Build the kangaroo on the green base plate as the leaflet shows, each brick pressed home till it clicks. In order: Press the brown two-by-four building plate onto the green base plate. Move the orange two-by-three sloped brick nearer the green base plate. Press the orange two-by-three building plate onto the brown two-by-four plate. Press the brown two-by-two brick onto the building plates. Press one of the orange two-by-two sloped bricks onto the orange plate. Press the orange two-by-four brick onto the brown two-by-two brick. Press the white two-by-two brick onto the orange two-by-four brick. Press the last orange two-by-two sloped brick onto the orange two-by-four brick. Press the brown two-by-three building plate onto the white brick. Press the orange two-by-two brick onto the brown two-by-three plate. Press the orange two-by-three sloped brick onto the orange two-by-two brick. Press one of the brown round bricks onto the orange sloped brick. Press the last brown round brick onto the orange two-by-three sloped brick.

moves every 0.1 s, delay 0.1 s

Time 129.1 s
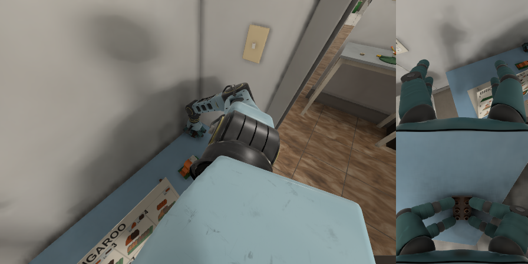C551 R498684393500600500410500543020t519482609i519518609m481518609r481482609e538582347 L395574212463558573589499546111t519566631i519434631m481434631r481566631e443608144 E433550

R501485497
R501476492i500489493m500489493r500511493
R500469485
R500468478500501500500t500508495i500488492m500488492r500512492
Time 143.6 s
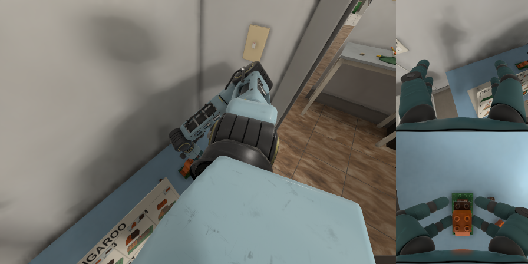C551 R502663345527592528570501429038t519473612i519527611m481522610r481478610e545567350 L395574212463558573589499546111t519566631i519434631m481434631r481566631e443608144 E433550

Rm500499501r500501501
Rm500500501r500500501
Rm500501501r500499500
R501500500m500502501r500499500
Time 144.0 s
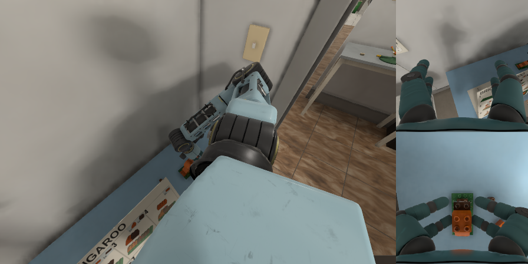C551 R502663344527592528570501429038t519473612i519527611m481523611r481477611e545567349 L395574212463558573589499546111t519566631i519434631m481434631r481566631e443608144 E433550

Rm500503500r500498500
Rm500503500r500498500
Rm500503500r500497500
hold
Rr500498500
Rm500501500
R501499499
R501493499
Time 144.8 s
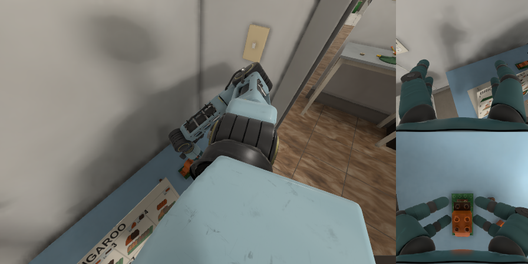C551 R502663345527592528570501429038t519473612i519527611m481527612r481473611e545567349 L395574212463558573589499546111t519566631i519434631m481434631r481566631e443608144 E433550

R501486498
R502476494500503500500
R505470487500507500500
R510474475500515500500
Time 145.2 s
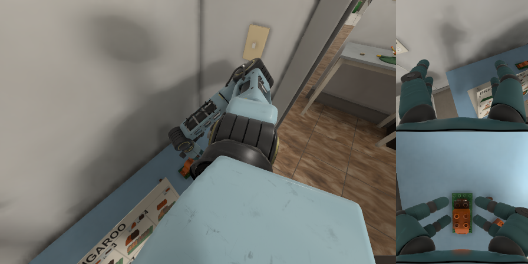C551 R502658343527592528569502427038t519473612i519527611m481527612r481473611e545561350 L395574212463558573589499546111t519566631i519434631m481434631r481566631e443608144 E433550

R515486464500522500500
R518501453499530499500
R521514446499535499500
R521525445499537499500
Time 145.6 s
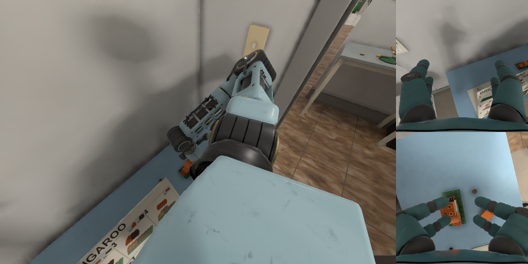C551 R507654331534592519546502411038t519473612i519527611m481527612r481473611e545563350 L395574212463558573589499546111t519566631i519434631m481434631r481566631e443608144 E433550

R520533448499535500500
R517539458499529500500
R512541470499522500500
R507535482499513500500
